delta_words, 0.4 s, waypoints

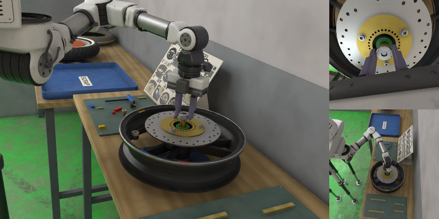R 91 380 854, 0 100 0, 86 0 -51, 33. Base. Camera 541, 3 40 92, 100 -8 0

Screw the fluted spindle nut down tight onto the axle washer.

R right 0 cw 49 close 10
